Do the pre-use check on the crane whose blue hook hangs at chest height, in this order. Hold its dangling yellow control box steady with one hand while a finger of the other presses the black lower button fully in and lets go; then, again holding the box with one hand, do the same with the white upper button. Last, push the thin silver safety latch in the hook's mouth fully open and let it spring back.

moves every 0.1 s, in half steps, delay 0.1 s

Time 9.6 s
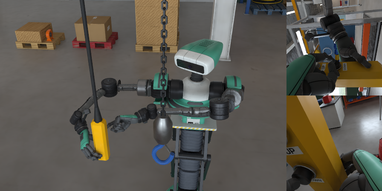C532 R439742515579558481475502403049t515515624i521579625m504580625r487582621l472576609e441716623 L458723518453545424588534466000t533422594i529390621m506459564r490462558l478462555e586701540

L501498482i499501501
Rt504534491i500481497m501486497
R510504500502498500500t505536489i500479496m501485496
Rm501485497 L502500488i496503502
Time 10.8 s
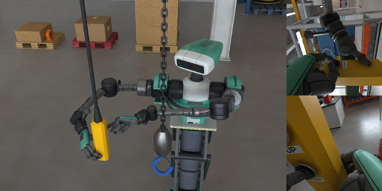C532 R439742515579558481475502403049t515516624i521580625m504581625r487583621l472576609e441716623 L457723517452545424587534465000t533422594i528390621m506459564r490462558l478462555e586701540

R510502498 L509464534
Rt504534491i499482497m501486497 L507446522i503499499
L504436500i504497499
Rt504533492i499483497m500487497 L501440484500500498500
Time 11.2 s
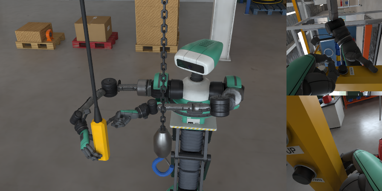C532 R439742515579558481475502403049t515515624i521579625m504580625r487582622l472576609e441716623 L458717523453545424588534466000t533422594i525393623m506459564r490462558l478462555e586696541

L497458468
R510502498 L497478460
R510504500 L497494460
R510504502 L499498468i500499499
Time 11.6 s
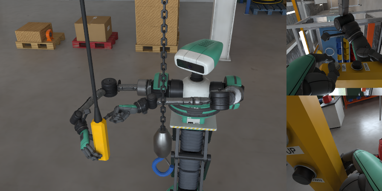C532 R439742515579558481475502403049t515515624i521579625m504580625r487582622l472576609e441716623 L458708518454545424588533466000t533422594i529390622m506459564r490462558l478462555e586690543

L501498480
Rt504534491i500481497m501486497 Li498501500
R510504500t504535490m501485496r501493499 Li496503501
Ri500479496m501484496
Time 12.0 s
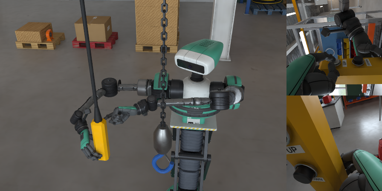C532 R439742516579559480475501403049t515516624i521580625m504581625r487582622l472576609e441716624 L457707515452545425587533464000t533422594i532387620m506459564r490462558l478462555e586690543

hold
Rt504536489 Li495503502
hold
R510502498 L504500498i494504502
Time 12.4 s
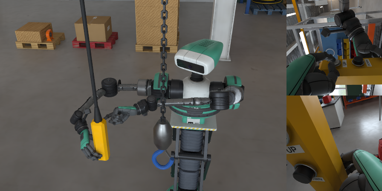C532 R439742515579558480475501403049t515516624i521580625m504581625r487583622l472576609e441716624 L457707515452545425587533464000t533422594i532388620m506459564r490462558l478462555e586690543

R510502496 L506500512i494505502e500508496
L509500528i494505502
R510502496 L515498540
L535500537504506500500
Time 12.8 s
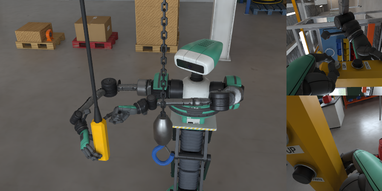C532 R439742515579558481475502403049t515516624i521579625m504581625r488582621l472576609e441716623 L457708518453545424588533465000t533422594i527391622m506459564r490462558l478462555e586691543

Rt504535490i499481497m500485497 L563498528506516496500i502498499
L594500511508524494500i504497499
L612504502510528494500e619456476
L620508496510528494500e624438496
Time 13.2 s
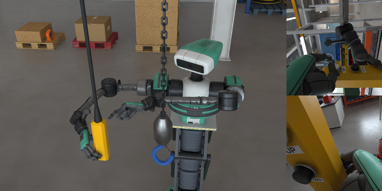C532 R439742515579558481475502403049t515516624i521579625m504580625r488582621l472576609e441716623 L468708525447548430585532459000t533422594i527391622m506459564r490462558l478462555e598688538

Rt504534491m500486497 L622512496510524494500e622436512
L620514496510522494500e618452516
L620516494508520496500e611464522
L620516490508518496500
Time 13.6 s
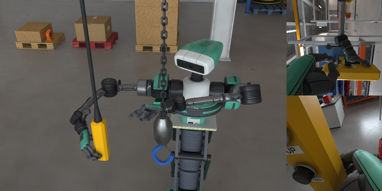C532 R439742515579558481475502403049t515516624i521579625m504580625r488582621l472576609e441716623 L490710525438553443578533446000t533422594i529390621m506459564r490462558l478462555e622679538

L621520486508516496500
L617520478506514498500
L613522468506514500500
L608522453506514500500
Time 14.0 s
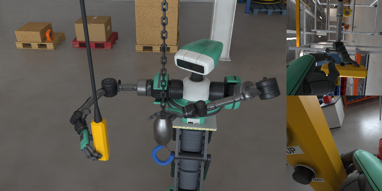C532 R439742515579558481475502403049t515515624i521579625m504580625r487582621l472576609e441716623 L513714522432556452572534439000t533422594i529390621m506459564r490462558l478462555e643675543

L600522439506514500500e549496528
L586522423504512500500
L571518408504512500500
L551514394504514498500
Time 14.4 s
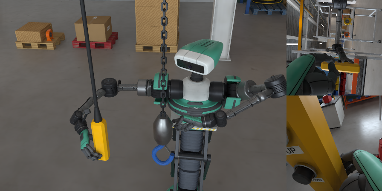C532 R439742515579558481475502403049t515515624i521579625m504580625r487582621l472576609e441716623 L532718512428556460565537434000t533422594i529390621m506459564r490462558l478462555e654676548

L534510387504514498500
L517506392504514498500
L507504404504512500500
L500500424502508500500
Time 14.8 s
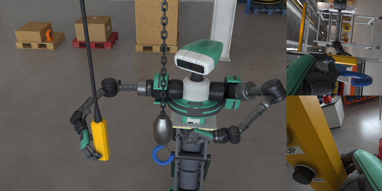C532 R439742515579558481475502403049t515515624i521579625m504580625r487582621l472576609e441716623 L540720491425558469559538429000t533422594i529390621m506459564r490462558l478462555e647680541

L498498442500506500500
Rt504533491i500483497r500494500 L497496464
L501498482
hold
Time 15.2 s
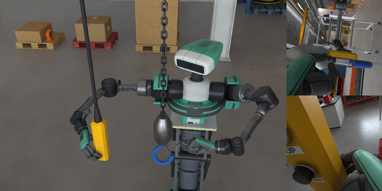C532 R439742515579558481475502403049t515515624i521579625m504580625r487582621l472576609e441716623 L539720479423559474555539426000t533422594i529390621m506459564r490462558l478462555e637685536

hold
L504500500
Rt502522496i499489498m500491498r500496500 L500504500
Rt501505500i500497500m500498500r500499500 L488518504
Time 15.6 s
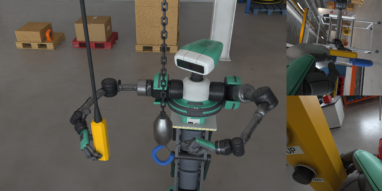C532 R439742515579558481475502403049t515515624i521579625m504580625r487582622l472576609e441716623 L539720478423559473555539426000t533422594i529390621m506459564r490462558l478462555e637685535

Rt500499500i500501500m500501500r500501500l500501500 L474532507e480506493
Rt500499500i500502500m500502500r500502500l500502500 L464534507
Rt500499500i500502500m500502500r500503500l500503500 L460528507
Rt500499500i500502500m500502500r500503500l500503500 L462520505
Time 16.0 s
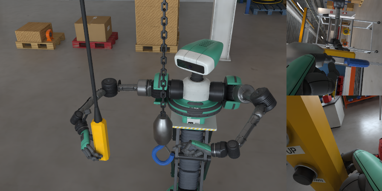C532 R440742515579559481475502403054t514513624i521581625m504582625r487583622l472577609e441716623 L534725479423559474555539426000t533422594i529390621m506459564r490462558l478462555e634686534

Rt501493500i500507500m500507500r500506500l500510500 L468516505
Ri500508500m500508500l500512500 L474512505
Rt500496500i500505500m500505500r500502500l501510499 L480508503
Ri500502500m500500501r500498500
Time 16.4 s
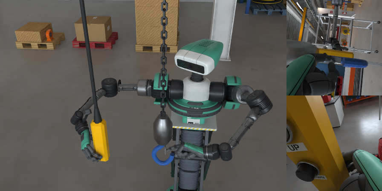C532 R440743515579559481475502403066t515507624i521588625m504589625r487589622l471587609e441716623 L527729481423559474555539426000t533422594i529390622m506459564r490462558l478462555e629689533

R500500500i500499500m500497500l501499500 L494500502
R498500500t500501500i500497500m500496500
Rl499501500 Li499499499
Li499498499
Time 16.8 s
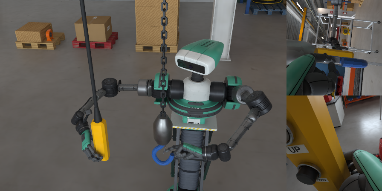C532 R441743515579558481475502403066t515507624i521588625m504588625r487587622l473587610e441716623 L527729481423558474555539426000t533422594i529392622m506459564r490462558l478462555e628689533

hold
hold
R496500500
Li499497499
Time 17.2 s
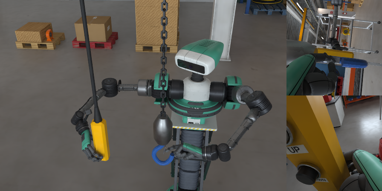C532 R441743515579558481475502403064t515507624i521586625m504586625r487587622l472589609e441716623 L526729481423558474555539426000t533422594i529392622m506459564r490462558l478462555e628689533

R496500502
hold
Li499497499
Rt500499500i500501500m500501500l500501500 Li499496499
R488498502t500494500i500506500m500507500r500506500l500506498 L506494500
R474494505t500488500i500512500m500512500r500512500l500508497 L520488497
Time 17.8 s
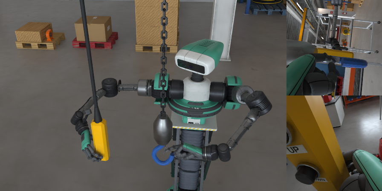C532 R440743515579558481475502403065t515507624i521587625m504587625r487588622l472589609e441716623 L527729481423558474555539426000t533422594i529391622m506459564r490462558l478462555e628689533

R454486511t500489500i500511500m500511500l500508497 L540478493i499497499
R437480516l500506497 L560470490
R421476518 L582466493i500501500
R407476517 L600468493i501502501
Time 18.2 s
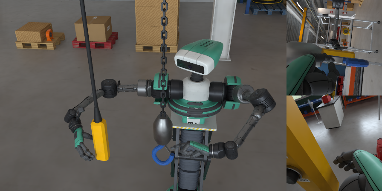C532 R430740517579558481475502403090t515495624i521599625m504599625r487599622l472597606e441716621 L535725479423558473555539426000t533422594i528387621m506459564r490462558l478462555e634687534

R407478517 L602476499i501502501
R415484515 L590482501e555486524
R432488512 L572488504i500501500e541488521
R446490508 L556492504
